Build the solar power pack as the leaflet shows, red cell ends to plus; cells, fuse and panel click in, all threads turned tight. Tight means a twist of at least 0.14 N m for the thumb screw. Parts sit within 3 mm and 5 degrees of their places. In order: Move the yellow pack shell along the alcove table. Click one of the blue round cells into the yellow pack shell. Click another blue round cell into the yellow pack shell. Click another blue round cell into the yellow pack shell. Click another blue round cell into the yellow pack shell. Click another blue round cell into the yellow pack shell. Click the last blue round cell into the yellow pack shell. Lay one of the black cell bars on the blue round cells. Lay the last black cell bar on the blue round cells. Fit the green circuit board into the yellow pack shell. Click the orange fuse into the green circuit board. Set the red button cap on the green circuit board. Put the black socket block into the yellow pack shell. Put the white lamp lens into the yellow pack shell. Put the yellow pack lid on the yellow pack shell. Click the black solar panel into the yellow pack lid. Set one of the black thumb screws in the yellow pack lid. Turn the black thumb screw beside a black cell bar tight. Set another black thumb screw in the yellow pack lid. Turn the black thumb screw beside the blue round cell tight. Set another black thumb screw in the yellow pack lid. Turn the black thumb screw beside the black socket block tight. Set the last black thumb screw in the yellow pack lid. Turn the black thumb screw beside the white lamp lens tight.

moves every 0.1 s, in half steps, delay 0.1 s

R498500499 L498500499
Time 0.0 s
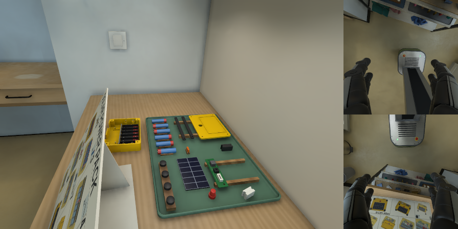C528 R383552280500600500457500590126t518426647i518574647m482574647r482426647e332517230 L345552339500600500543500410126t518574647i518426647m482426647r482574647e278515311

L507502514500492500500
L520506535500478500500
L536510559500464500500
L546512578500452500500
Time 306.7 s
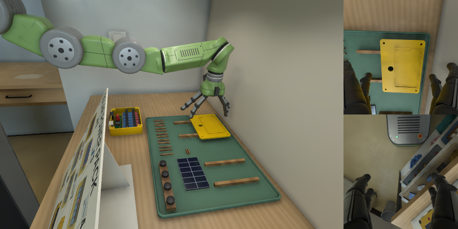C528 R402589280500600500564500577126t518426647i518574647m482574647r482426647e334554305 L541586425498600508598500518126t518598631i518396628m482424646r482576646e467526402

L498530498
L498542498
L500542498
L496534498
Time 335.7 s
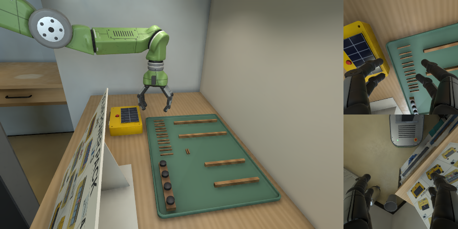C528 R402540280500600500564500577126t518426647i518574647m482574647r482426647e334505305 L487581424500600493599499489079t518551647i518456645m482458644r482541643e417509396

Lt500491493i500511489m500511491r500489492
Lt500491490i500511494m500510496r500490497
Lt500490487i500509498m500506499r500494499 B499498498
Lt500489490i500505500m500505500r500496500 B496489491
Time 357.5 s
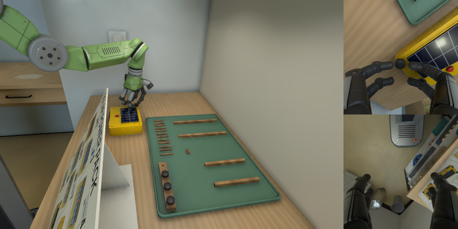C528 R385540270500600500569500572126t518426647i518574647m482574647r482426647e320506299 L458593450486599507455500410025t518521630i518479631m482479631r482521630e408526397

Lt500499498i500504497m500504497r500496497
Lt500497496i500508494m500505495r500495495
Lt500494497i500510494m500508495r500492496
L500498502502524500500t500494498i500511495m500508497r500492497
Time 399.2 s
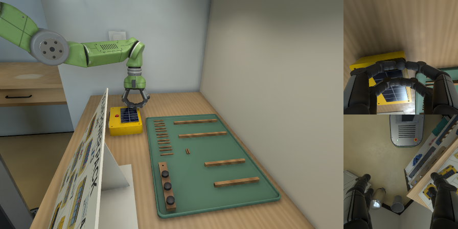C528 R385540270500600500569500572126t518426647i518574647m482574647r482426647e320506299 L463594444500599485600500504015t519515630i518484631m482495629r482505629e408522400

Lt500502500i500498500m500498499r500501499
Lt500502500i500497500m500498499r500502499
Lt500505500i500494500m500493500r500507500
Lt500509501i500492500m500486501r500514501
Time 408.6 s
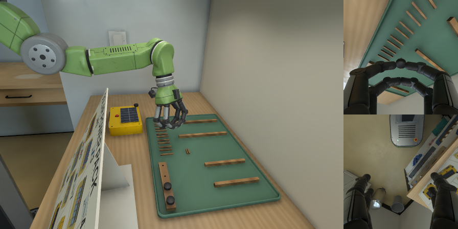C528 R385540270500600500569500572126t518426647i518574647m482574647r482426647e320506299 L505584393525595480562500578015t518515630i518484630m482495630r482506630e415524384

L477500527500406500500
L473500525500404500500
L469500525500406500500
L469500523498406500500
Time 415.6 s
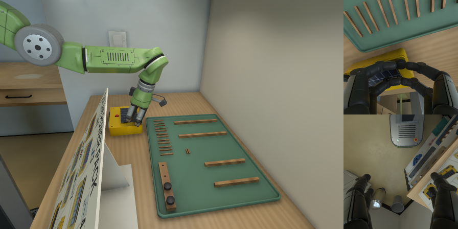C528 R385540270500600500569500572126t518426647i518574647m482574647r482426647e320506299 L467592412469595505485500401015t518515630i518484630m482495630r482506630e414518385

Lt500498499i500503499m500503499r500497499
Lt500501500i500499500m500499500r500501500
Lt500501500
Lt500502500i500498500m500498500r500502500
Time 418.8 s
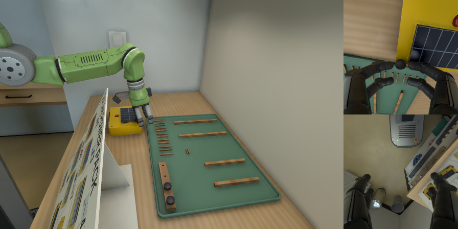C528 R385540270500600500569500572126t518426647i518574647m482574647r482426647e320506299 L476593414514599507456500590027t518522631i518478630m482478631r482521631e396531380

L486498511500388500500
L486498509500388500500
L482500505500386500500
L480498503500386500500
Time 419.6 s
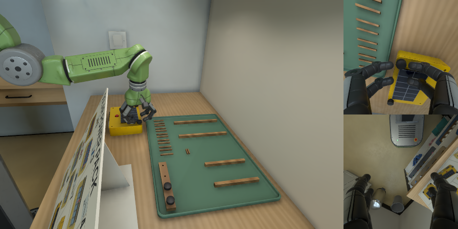C528 R385540270500600500569500572126t518426647i518574647m482574647r482426647e320506299 L469593416493599513413500450027t518522631i518478630m482478631r482521631e401531381

L492498496500444500500
L492498496500464500500
L494498498500482500500
hold
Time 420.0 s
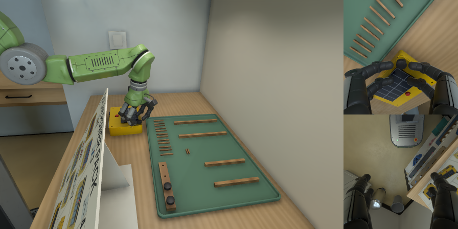C528 R386540270500600500569500572126t518426647i518574647m482574647r482426647e320506299 L468593415488599510437500422027t518522631i518478630m482478631r482521631e403531382

L498498500
hold
Lt500497500i500502501m500503500r500497500
Lt500491500i500508501m500509500r500491500
Lt500498500i500503500m500503500r500497500
Lt500498499i500504498m500504498r500496498
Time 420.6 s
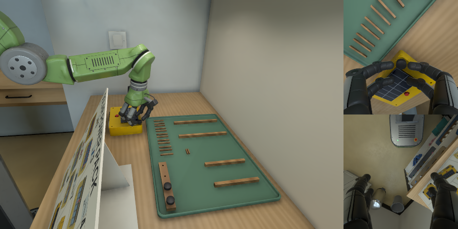C528 R386540270500600500569500572126t518426647i518574647m482574647r482426647e320506299 L468593414488599510438500422022t518518631i518480631m482481631r482518631e403530382

Lt500497497i500506496m500505496r500495496
Lt500494496i500509494m500509494r500491494
L498498500500508500500r500493496
L504498504500546500500t500492497i500510496m500507498r500494498
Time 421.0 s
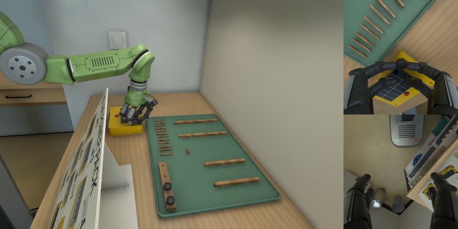C528 R385540270500600500569500572126t518426647i518574647m482574647r482426647e320506299 L468593414488599510438500422016t518517630i518484629m482488627r482512627e403531382

L508496508500588500500r500496500
L512496506500608498500i500510496
L512498504500612498500
L514498501500614500500i500511495
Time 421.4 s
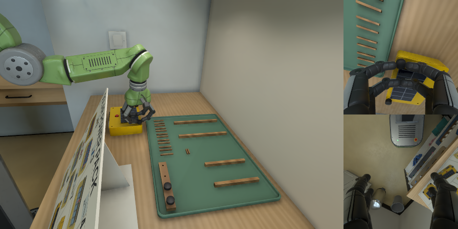C528 R385540270500600500569500572126t518426647i518574647m482574647r482426647e320506299 L470593416494599514407500464015t518515630i518484630m482493626r482507626e401531381

L514498499500614500500
L512500495500614498500
L510500492500612498500
L506498488500612500500
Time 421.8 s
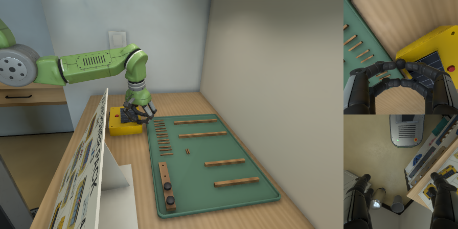C528 R386540270500600500569500572126t518426647i518574647m482574647r482426647e320506299 L474593416507599514411500545015t518515630i518484630m482493626r482507626e397531380

L505498486500614500500
L503500486500614498500
L499500486500612498500
L495498486500612500500
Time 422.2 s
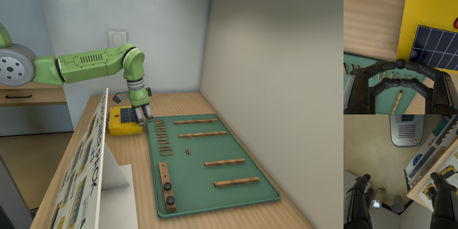C528 R386540270500600500569500572126t518426647i518574647m482574647r482426647e320506299 L476593413515599504472501596015t518515630i518484630m482493626r482507626e396531380

L493500486500614500500
L489500488500614500500
L486498489500614498500
L484498491500614498500
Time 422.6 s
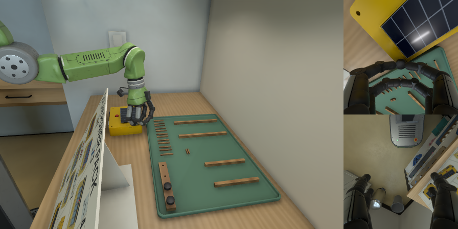C528 R386540270500600500569500572126t518426647i518574647m482574647r482426647e320506299 L476593409513599491552500585015t518515630i518484630m482493626r482507626e398530382

L482498493500612500500
L480500497500612500500
L480500501500614500500
L480498505502614500500
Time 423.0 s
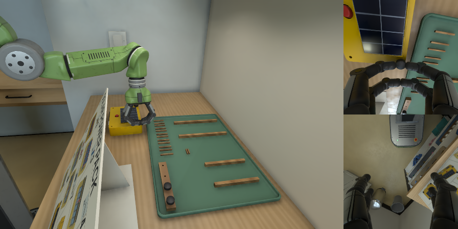C528 R385540270500600500569500572126t518426647i518574647m482574647r482426647e320506299 L473593407505599485595500530015t518515630i518484630m482493626r482507626e401528383

L482498507502614500500
L484500511500612500500
L485498513500612500500
L487498515500612500500
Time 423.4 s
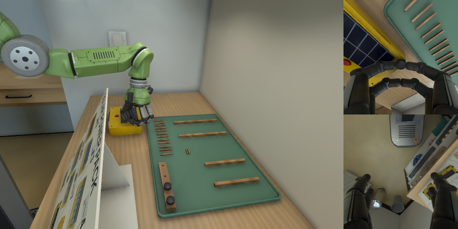C528 R385540270500600500569500572126t518426647i518574647m482574647r482426647e320506299 L469593408491599487581499441015t518515630i518484630m482493626r482507626e404525384

L491500516500610500500
L493500516502598500500
L495498514502582500500
L498498510500560500500
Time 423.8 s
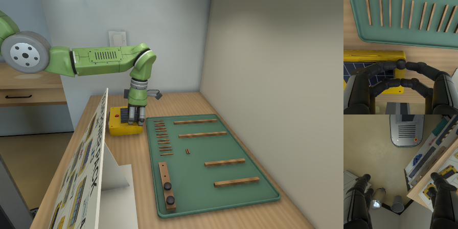C528 R385540270500600500569500573126t518426647i518574647m482574647r482426647e320506299 L467593410485599496523499403015t518516630i518484630m482493626r482507626e405523384

L498498508500540500500
L498498504500522500500
hold
hold
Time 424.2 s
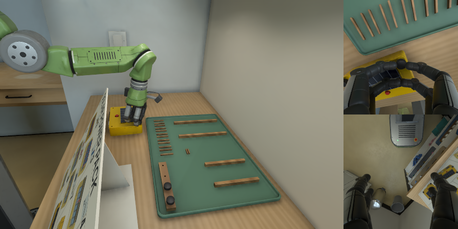C528 R385540270500600500569500572126t518426647i518574647m482574647r482426647e320506299 L467593412485599502483500401015t518516630i518485630m482493626r482507626e405523383

Lt500494497i500508496
Lt500498499i500503499m500501500r500499500
Lt500501500i500499500m500499500r500501500
Lt500501500i500499500
Lt500502500i500498500m500498500r500502500
Lt500502500i500498500m500497500r500503500
Lt500505500i500494500m500492501r500508501
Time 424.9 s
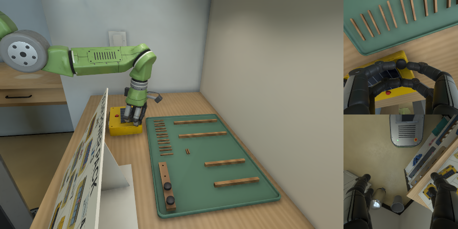C528 R385540270500600500569500572126t518426647i518574647m482574647r482426647e320506299 L467593412485599502482500402019t518518631i518483631m482492626r482508627e405522383

Lt500505500i500495500m500490503r500511503
Lt500503500i500498500m500491503r500510503
Lm500493503
Lt500499500r500504502
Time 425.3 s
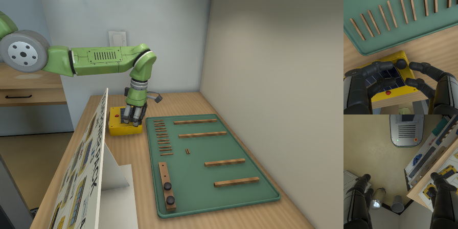C528 R385540270500600500569500572126t518426647i518574647m482574647r482426647e320506299 L467593412485599502482500402028t518523631i518478631m482482629r482518629e405522383

Lr500502501
L498498500500492500500
L498498494500454500500
L499498486500412500500
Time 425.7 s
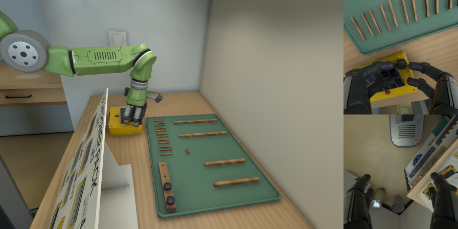C528 R385540270500600500569500572126t518426647i518574647m482574647r482426647e320506299 L467593412485599502488500401027t518522631i518479631m482479630r482521630e405522383

L501498484500392500500
L505498484500388500500
L507498486500386500500
L508498488500386500500
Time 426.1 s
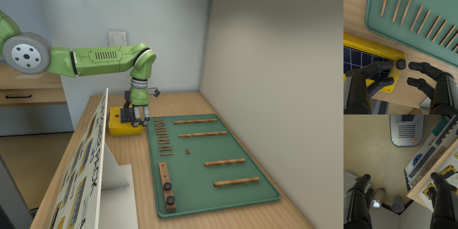C528 R386540270500600500569500572126t518426647i518574647m482574647r482426647e320506299 L468593408488599490562500421027t518522631i518479631m482479630r482521630e405524384

L512496493500388500500
L514498495498386500500
L514498497498386500500
L512498500500386500500
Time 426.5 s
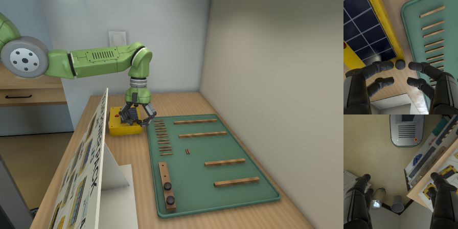C528 R385540270500600500569500572126t518426647i518574647m482574647r482426647e320506299 L472593407499599484600500492027t518522631i518479631m482479630r482521630e403527384

L512498504500386500500
L512498506500388500500
L512498510500386500500
L509498512500386500500
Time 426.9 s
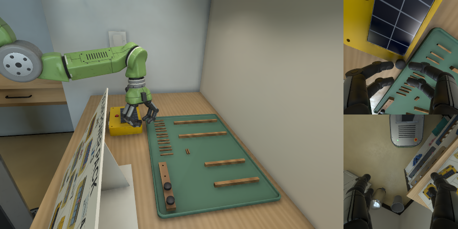C528 R385540270500600500569500572126t518426647i518574647m482574647r482426647e320506299 L475592408511599488573500568027t518522631i518479631m482479630r482521630e399529383

L505498514500386500500
L501500516500386500500
L497500516500386500500
L493498516500386500500
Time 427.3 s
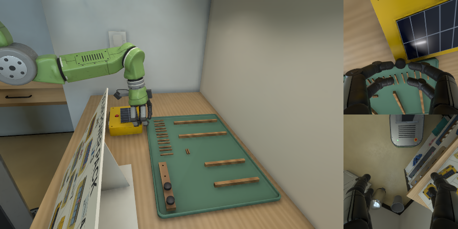C528 R385540270500600500569500572126t518426647i518574647m482574647r482426647e320506299 L477593411516599498509500600027t518522631i518479631m482479630r482521630e397531381

L491498516500388500500
L489498516500388500500
L486498511500386500500
L484498509500386500500
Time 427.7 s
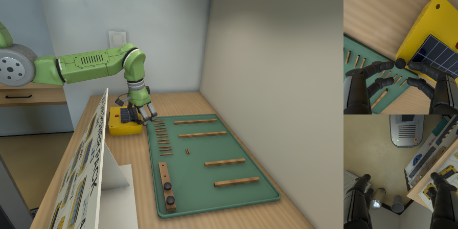C528 R385540270500600500569500572126t518426647i518574647m482574647r482426647e320506299 L475593415511599511426500567027t518522631i518479631m482479630r482521630e396531380

L484498505500386500500
L482500503500386502500
L482498499500388502500
L482498495500390500500
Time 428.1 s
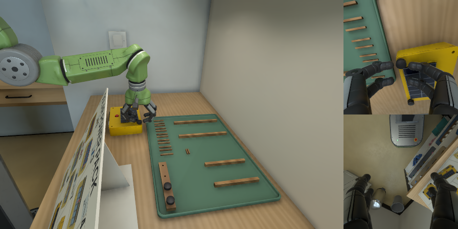C528 R385540270500600500569500572126t518426647i518574647m482574647r482426647e320506299 L471593416498599515401500490027t518522631i518479631m482479630r482521630e399531380

L484498493500404500500
L486498493500422500500
L492498496500446500500
L494498498500464500500
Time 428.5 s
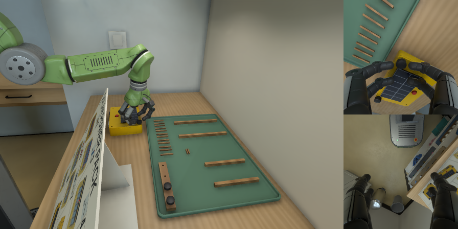C528 R386540270500600500569500572126t518426647i518574647m482574647r482426647e320506299 L469593415490599512424500435027t518522631i518479631m482479630r482521630e402531382

L496498498500482500500
hold
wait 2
Lt500494500i500506500m500505500r500495500
Lt500489500i500511500m500510500r500489500
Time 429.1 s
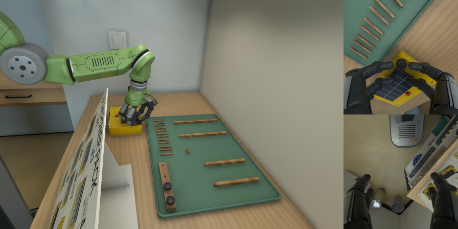C528 R385540270500600500569500572126t518426647i518574647m482574647r482426647e320506299 L468593415488599510436500423027t518522631i518479631m482479630r482521630e403530382

Lt500498499i500503499m500503499r500497499
Lt500498498i500504497m500505497r500495497
Lt500495496i500508494m500506495r500494495
Lm500507496
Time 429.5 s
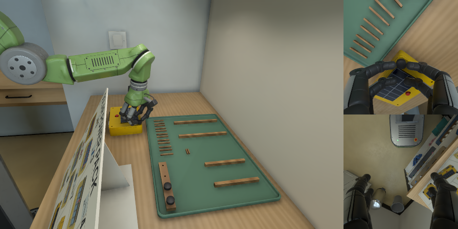C528 R385540270500600500569500572126t518426647i518574647m482574647r482426647e320506299 L468593415488599510435500424018t518517630i518483630m482485629r482515629e403530382

L500498502500524500500t500492497i500510496m500507497r500493497
L506498506500568498500t500492497i500510496m500505499r500495499
L510498506500600498500t500492497i500511496
L512498504500610500500
